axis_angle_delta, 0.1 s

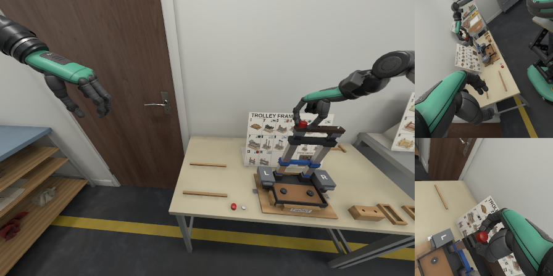R 546 -287 1122, -1 0 -100, 85 53 -1, 26, tips 15 28 123, 23 67 124, 6 69 125, -10 40 63, -21 40 56. L 407 334 1212, 0 0 -100, -17 99 0, 38, tips 15 -20 125, 24 -73 125, 7 -74 126, -10 -40 66, -21 -39 60. Base. Head 5 35. Camera 115 7 1377, 78 7 -62, 9 -100 -1

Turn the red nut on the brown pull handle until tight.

right position: 0.2 0.1 0.1; rotation: 0.02 0.01 1.00 29.7; gripper: 2.6; thumb: 0.0 0.0 0.0; index: 0.0 0.0 0.0; middle: 0.0 -0.1 0.0; ring: 0.0 0.0 0.2; little: 0.0 -0.1 0.2
left position: 0.1 0.1 0.0; rotation: -0.47 0.88 0.13 0.1; thumb: 0.0 0.1 0.0; middle: 0.0 0.0 0.0; ring: 0.0 0.0 -0.1; little: 0.0 0.0 0.0
base: 0.0 0.0 0.0
